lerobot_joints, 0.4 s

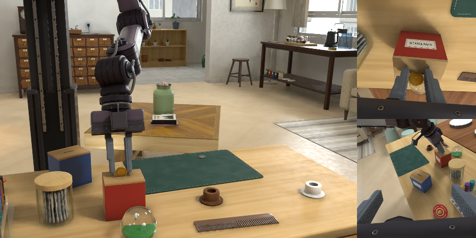R joints -2 70 -30 109 -41 31 -146, 362 -162 298, 9 90 -43, 97 -17 -16, 110. L joints 5 12 -13 77 -10 -57 30, 542 227 102, 39 4 -92, -10 99 0, 24. Torso joints 932. Base. Camera 1317 220 419, -95 16 -26, 16 99 1
{"right_j1.pos": -1.6, "right_j2.pos": 70.2, "right_j3.pos": -29.9, "right_j4.pos": 109.0, "right_j5.pos": -41.2, "right_j6.pos": 31.1, "right_j7.pos": -145.9, "right_grip.pos": 100, "left_j1.pos": 5.1, "left_j2.pos": 12.5, "left_j3.pos": -12.7, "left_j4.pos": 77.2, "left_j5.pos": -10.4, "left_j6.pos": -57.0, "left_j7.pos": 30.0, "left_grip.pos": 22, "t1.pos": 931.6, "forward.pos": 0.0, "left.pos": 0.0, "turn_left.pos": 0.0}

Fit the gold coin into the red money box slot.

{"right_j1.pos": -1.5, "right_j2.pos": 70.1, "right_j3.pos": -29.9, "right_j4.pos": 108.9, "right_j5.pos": -41.2, "right_j6.pos": 31.1, "right_j7.pos": -145.8, "right_grip.pos": 100, "left_j1.pos": 4.9, "left_j2.pos": 12.6, "left_j3.pos": -12.5, "left_j4.pos": 76.7, "left_j5.pos": -10.4, "left_j6.pos": -56.4, "left_j7.pos": 29.9, "left_grip.pos": 35, "t1.pos": 931.5, "forward.pos": 0.1, "left.pos": 0.0, "turn_left.pos": 0.0}
